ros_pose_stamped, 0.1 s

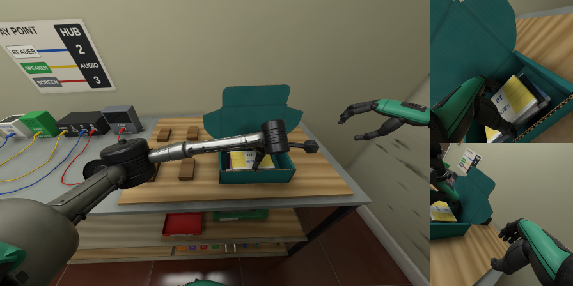R 601 -294 1000, 30 39 -87, 55 67 49, 48, tips 15 15 124, 21 78 126, 4 78 125, -12 79 122, -27 81 109. L 529 -15 883, 3 15 -99, -99 -12 -5, 96, tips 15 9 124, 21 -102 125, 4 -103 125, -13 -101 121, -28 -94 108. Base. Head 13 32. Camera 157 21 1271, 73 20 -66, 23 -97 -4
right_pose: {position: {x: 0.6015, y: -0.2941, z: 1.0000}, orientation: {x: 0.324, y: 0.911, z: 0.242, w: 0.079}}
right_gripper: {position: 0.0483}
right_thumb: {thumb_x: 0.0152, thumb_y: 0.0150, thumb_z: 0.1244}
right_index: {index_x: 0.0209, index_y: 0.0784, index_z: 0.1256}
right_middle: {middle_x: 0.0041, middle_y: 0.0783, middle_z: 0.1254}
right_ring: {ring_x: -0.0124, ring_y: 0.0791, ring_z: 0.1217}
right_little: {little_x: -0.0275, little_y: 0.0810, little_z: 0.1091}
left_pose: {position: {x: 0.5293, y: -0.0151, z: 0.8826}, orientation: {x: -0.747, y: 0.661, z: 0.039, w: 0.066}}
left_gripper: {position: 0.0960}
left_thumb: {thumb_x: 0.0150, thumb_y: 0.0089, thumb_z: 0.1241}
left_index: {index_x: 0.0209, index_y: -0.1025, index_z: 0.1253}
left_middle: {middle_x: 0.0040, middle_y: -0.1025, middle_z: 0.1254}
left_ring: {ring_x: -0.0127, ring_y: -0.1009, ring_z: 0.1214}
left_little: {little_x: -0.0278, little_y: -0.0938, little_z: 0.1075}
base: {forward: 0.0000, left: 0.0000, turn_left: 0.000}
head: {pan: 0.235, tilt: 0.562}

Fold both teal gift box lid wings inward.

right_pose: {position: {x: 0.6025, y: -0.2912, z: 0.9991}, orientation: {x: 0.337, y: 0.905, z: 0.249, w: 0.069}}
right_thumb: {thumb_x: 0.0152, thumb_y: 0.0153, thumb_z: 0.1244}
right_index: {index_x: 0.0210, index_y: 0.0778, index_z: 0.1256}
right_middle: {middle_x: 0.0040, middle_y: 0.0780, middle_z: 0.1254}
right_ring: {ring_x: -0.0125, ring_y: 0.0789, ring_z: 0.1217}
right_little: {little_x: -0.0275, little_y: 0.0806, little_z: 0.1091}
left_pose: {position: {x: 0.5293, y: -0.0143, z: 0.8906}, orientation: {x: -0.747, y: 0.661, z: 0.039, w: 0.066}}
left_gripper: {position: 0.0928}
left_thumb: {thumb_x: 0.0151, thumb_y: 0.0058, thumb_z: 0.1242}
left_index: {index_x: 0.0209, index_y: -0.1010, index_z: 0.1253}
left_middle: {middle_x: 0.0040, middle_y: -0.0995, middle_z: 0.1254}
left_ring: {ring_x: -0.0127, ring_y: -0.0969, ring_z: 0.1214}
left_little: {little_x: -0.0278, little_y: -0.0923, little_z: 0.1080}
